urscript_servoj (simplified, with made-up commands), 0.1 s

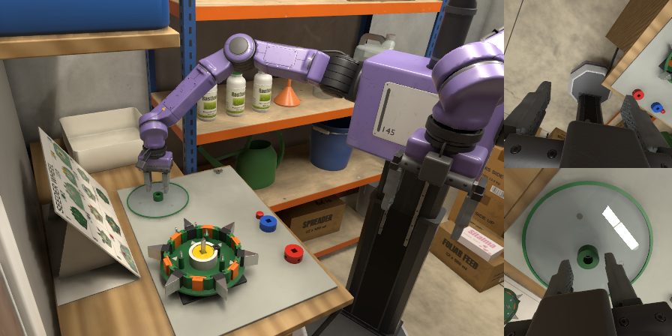R joints 119 72 14 69 105 60 -72, 412 -636 57, 0 0 -100, -58 82 0, 44. L joints 156 -2 18 83 20 -88 44, 525 124 422, 0 0 -100, 0 -100 0, 94. Torso joints 828. Base. Camera 1067 184 770, -70 -49 -52, -61 79 7
right: servoj([2.0780, 1.2588, 0.2528, 1.2047, 1.8345, 1.0449, -1.2497])
right: rq_move(136)
left: servoj([2.7284, -0.0373, 0.3078, 1.4507, 0.3546, -1.5303, 0.7712])
left: rq_move(0)
set_torso([0.828])
set_base([0.000, 0.000, 0.0000])

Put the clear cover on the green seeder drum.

right: servoj([1.9636, 1.2335, 0.3082, 1.1668, 1.8985, 0.9967, -1.2621])
set_base([0.000, 0.000, -0.0001])
